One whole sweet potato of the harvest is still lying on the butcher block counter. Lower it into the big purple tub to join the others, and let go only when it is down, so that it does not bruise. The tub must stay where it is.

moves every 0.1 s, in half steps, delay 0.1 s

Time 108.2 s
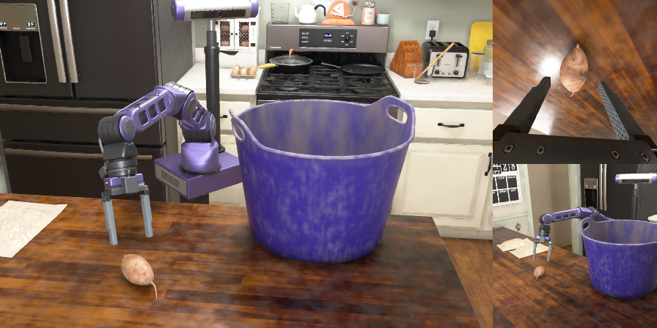C523 R438659508514592463580512559076e452604618

R509564465498502498496
R509552475
R506542482500500500496
R504522489
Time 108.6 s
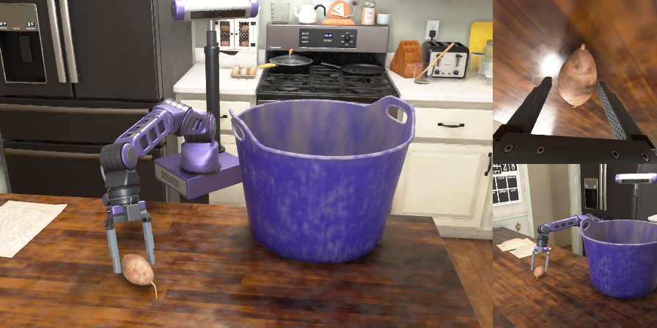C523 R440672501514591461580512558068e451615612

hold
hold
R500498500500500498496
R500500500
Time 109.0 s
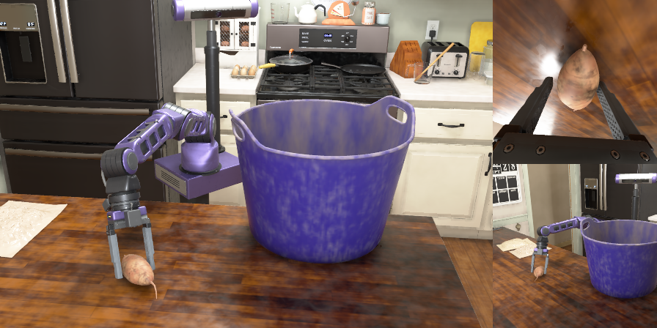C523 R440673500515591461580512558064e451618611

R500500500500500500496
hold
R500500500500500500496
hold
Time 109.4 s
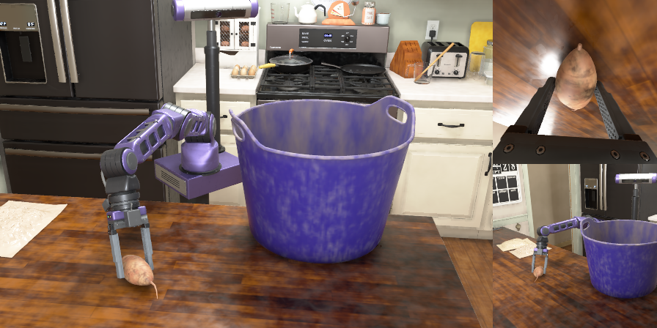C523 R440673500515591461580512558059e450618611

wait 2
R500500500500500500496
R500490500e506486501
R500472500e508468500
R500454500e504454501
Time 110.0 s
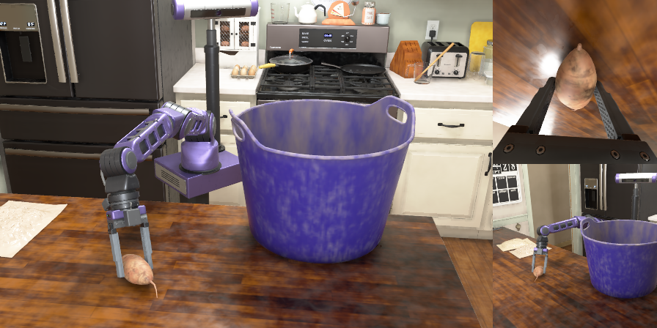C523 R440672500515591461580512558059e451617611

R498448500e498452502
R500446500e498452502
R500450500e500454502
R500464500e502460502
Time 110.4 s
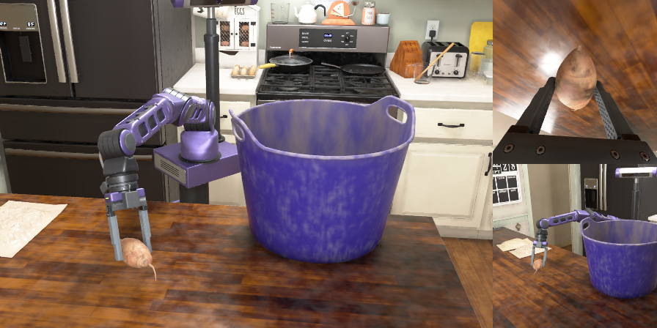C523 R440661501515591461580512558058e451607611

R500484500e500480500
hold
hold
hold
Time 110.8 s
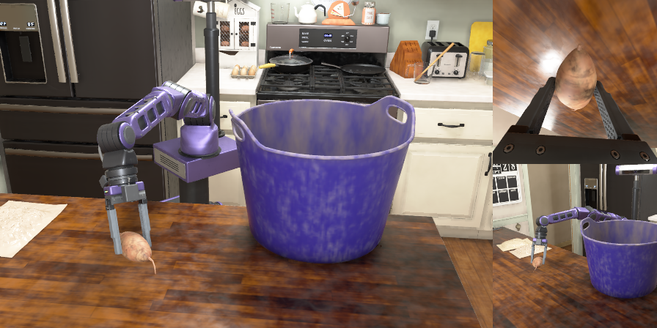C523 R440658500515591461580512558058e451602611

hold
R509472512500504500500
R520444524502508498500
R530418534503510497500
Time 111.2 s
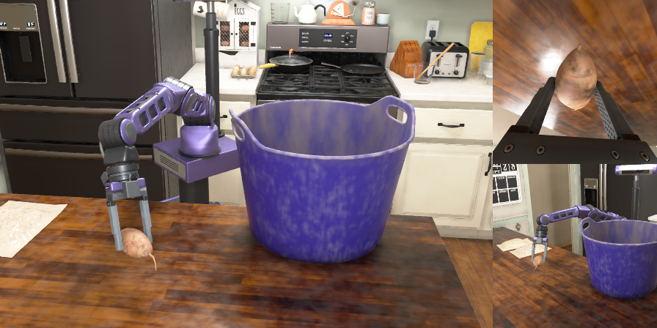C523 R441654502515591460582512557058e452599612

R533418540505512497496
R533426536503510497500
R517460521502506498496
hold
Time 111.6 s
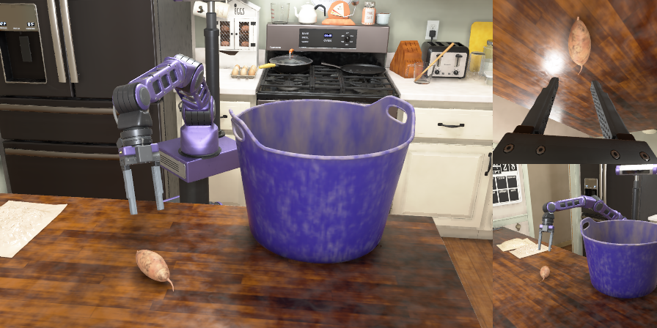C523 R448637509514591461586509551047e459585619

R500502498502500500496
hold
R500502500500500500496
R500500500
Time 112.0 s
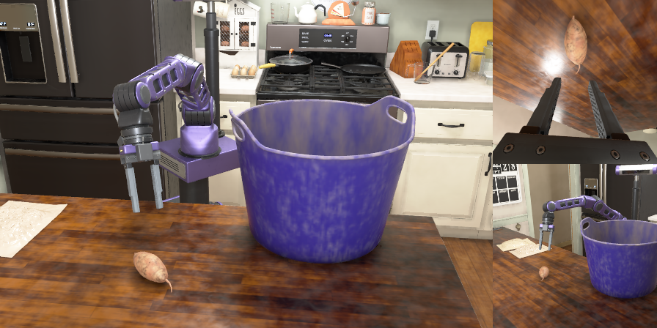C523 R448637509514591462586508550039e459585619

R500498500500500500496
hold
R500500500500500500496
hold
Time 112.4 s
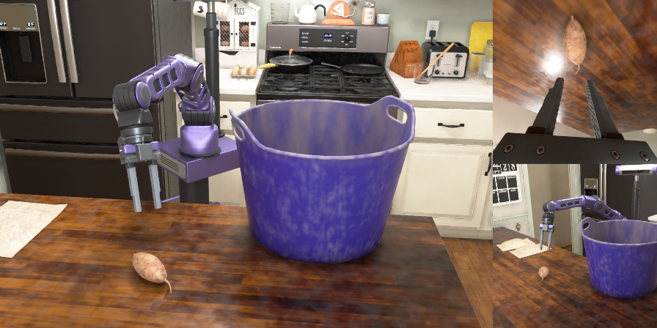C523 R448637509514591462586508550031e459584619

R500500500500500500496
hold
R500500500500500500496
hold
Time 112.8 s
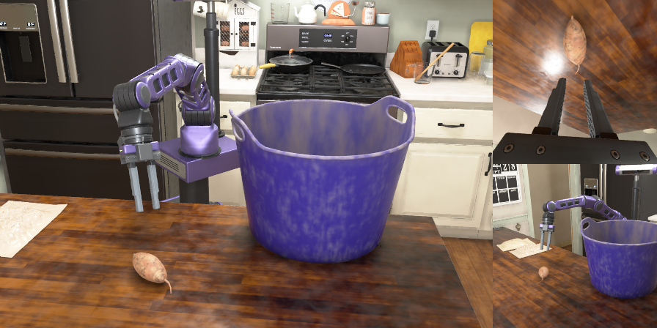C523 R448637509514591462586508550023e459584619

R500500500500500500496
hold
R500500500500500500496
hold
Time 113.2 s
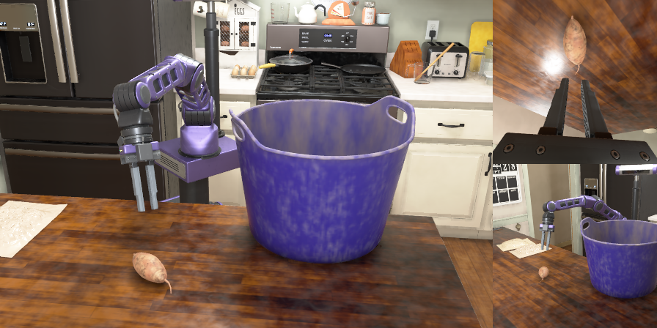C523 R448637509514591462586508550015e459584619

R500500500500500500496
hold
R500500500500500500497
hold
